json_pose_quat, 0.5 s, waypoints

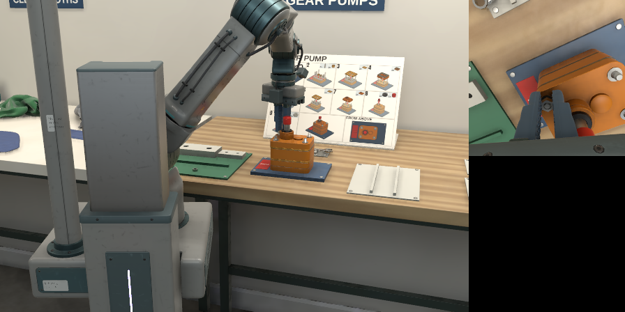R 378 -315 105, -1 0 -100, -61 -80 0, 12. Camera -1068 -212 492, 95 2 -31, 2 -100 -1
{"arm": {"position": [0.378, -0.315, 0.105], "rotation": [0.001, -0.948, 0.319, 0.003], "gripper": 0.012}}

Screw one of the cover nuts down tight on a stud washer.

{"arm": {"position": [0.381, -0.310, 0.105], "rotation": [0.001, -0.996, -0.088, 0.002], "gripper": 0.027}}
